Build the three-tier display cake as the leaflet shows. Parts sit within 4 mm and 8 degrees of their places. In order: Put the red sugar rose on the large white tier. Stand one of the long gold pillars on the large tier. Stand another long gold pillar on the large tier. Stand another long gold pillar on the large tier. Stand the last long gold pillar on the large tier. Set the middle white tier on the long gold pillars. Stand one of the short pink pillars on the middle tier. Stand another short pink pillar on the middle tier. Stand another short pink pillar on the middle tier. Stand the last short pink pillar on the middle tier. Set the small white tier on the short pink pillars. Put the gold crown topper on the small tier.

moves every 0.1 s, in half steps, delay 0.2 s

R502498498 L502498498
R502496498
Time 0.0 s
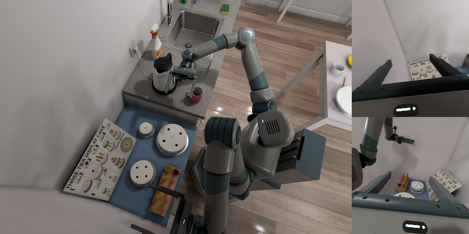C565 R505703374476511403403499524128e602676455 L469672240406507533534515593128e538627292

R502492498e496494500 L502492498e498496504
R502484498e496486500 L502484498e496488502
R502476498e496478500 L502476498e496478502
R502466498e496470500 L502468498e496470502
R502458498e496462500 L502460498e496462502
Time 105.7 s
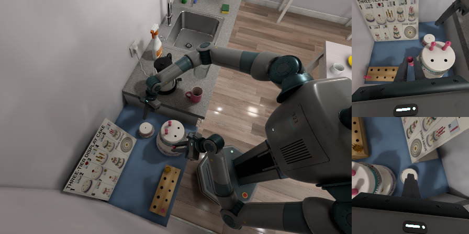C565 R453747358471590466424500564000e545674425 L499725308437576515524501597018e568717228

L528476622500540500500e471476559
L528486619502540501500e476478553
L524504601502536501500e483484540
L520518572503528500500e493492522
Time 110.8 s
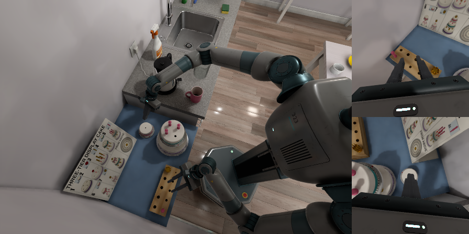C565 R453747358471590466424500564000e545674425 L495752256437571469457501590040e590725213

L490550416499468504500
L495542442500478503500
L499526469499486502500
hold
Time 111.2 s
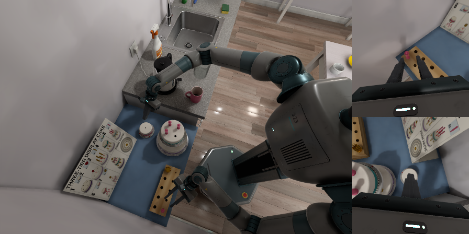C565 R453747358471590466424500564000e545674425 L492762238444570455437500578040e592725211

hold
L501500498500500500500
hold
hold
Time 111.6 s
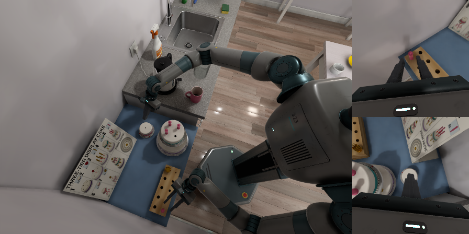C565 R454747359471590466424500564000e545674425 L492765234447569451432500574040e592725211

L492508491
L482520484
L470536474
L463544466
L465544467
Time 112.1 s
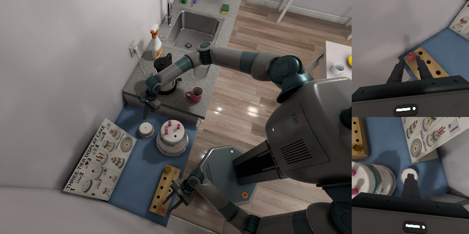C565 R454747359471590466424500564000e545674425 L490768233447569451432500574040e591725211

L471536472
L484522482
hold
hold
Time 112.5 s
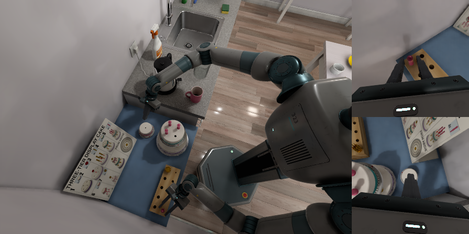C565 R453747358471590466424500564000e545674425 L484775228447569451432500574040e588724210

hold
L501498498500502500470
hold
hold
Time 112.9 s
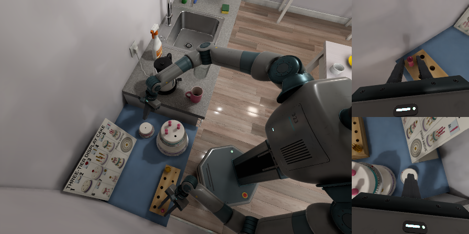C565 R454747358471590466424500564000e545674425 L483776227447569451432500574040e588724210

L503498500
L503496500
L503486500
L503474500
L501452498
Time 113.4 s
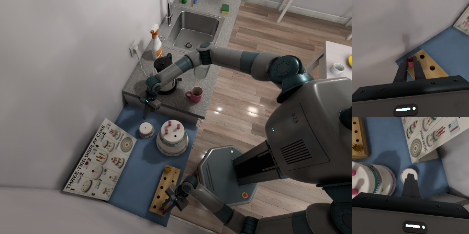C565 R453747358471590466424500564000e545674425 L483776227446569452433500574018e588724209

L502434501
L505414519500508500500
L508404542500520500500
L512406571500530500500
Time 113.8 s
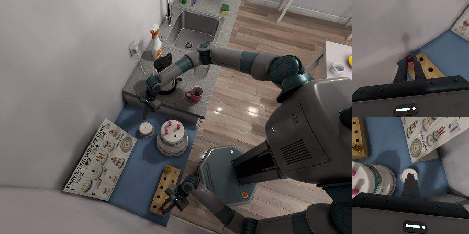C565 R453747358471590466424500564000e545674425 L483767228446569452433500574018e588723208

L516414592500536500500
L519422607500538500500e486498514
L519430617500540500500e485500522
L521436621500542500500
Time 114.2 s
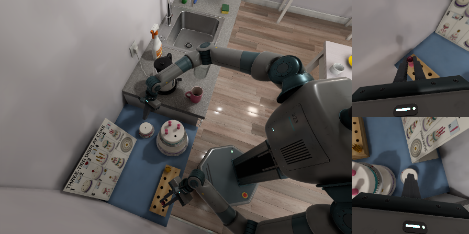C565 R454747358471590466424500564000e545674425 L485752240439569462447500585018e586722206

L523442623502542501500
L523444625502542501500
L524446627502542501500
L524448627500540500500
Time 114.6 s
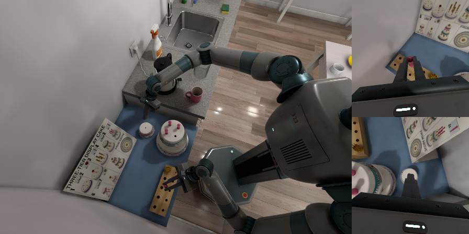C565 R453747359471590466424500564000e545674425 L488742261432569477469500595018e583722210

L526452628500540500500
L524454627500540500500e467490545
L526454625500542500500e468490546
L525456622500542500500
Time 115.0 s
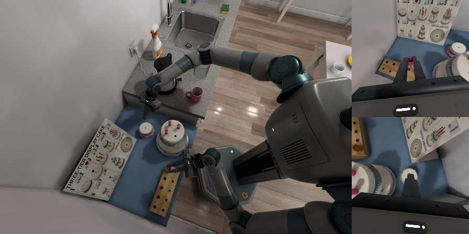C565 R453747358471590466424500564000e545674425 L492734282428569494492500600018e578721216

L527456621502540501500
L527460621503540500500
L528464619501540498500
L528468616500540500500e467482548
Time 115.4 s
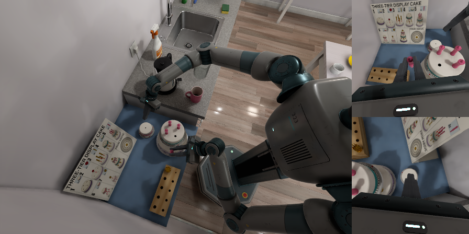C565 R454747358471590466424500564000e545674425 L496727303428569511515500599018e572719224

L527476608500538500500
L521490586502530501500
L516502561503522500500
L511506532
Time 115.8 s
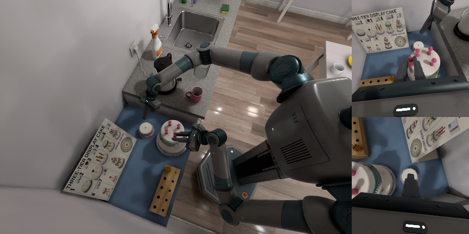C565 R453747359471590466424500564000e545674425 L500722323433569526537501593018e567716232

L506504512500508500500
hold
hold
hold
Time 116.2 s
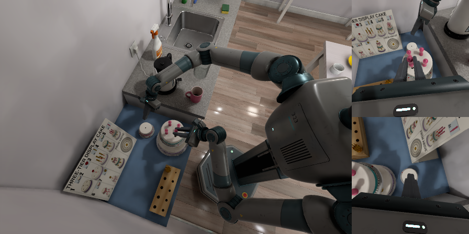C565 R453747358471590466424500564000e545674425 L501723328435569532544500590018e565715234

L501508498
L500518500
L500530500
L501538498
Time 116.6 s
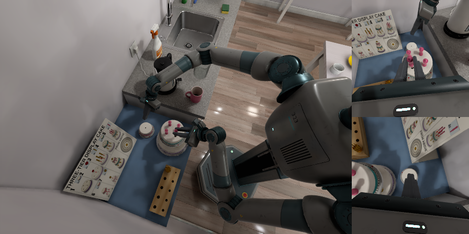C565 R453747358471590466424500564000e545674425 L501724329435569532544500590018e565715234

L501542498
L502544497e521514493
L503540500
L503532500
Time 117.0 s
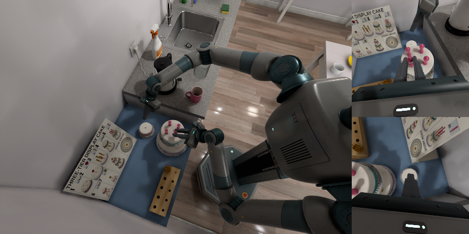C565 R453747358471590466424500564000e545674425 L501730329435569532544500590018e567716232

L503518500
hold
L502502497
hold
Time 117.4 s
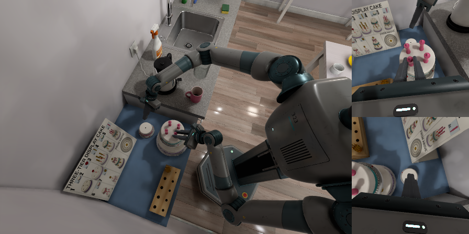C565 R454747358471590466424500564000e545674425 L501736329435569532544500590018e570718232

hold
hold
R501500498501500498540 L502498497500500500532
R501506498501500498540
R501514498501500498540 L505490497
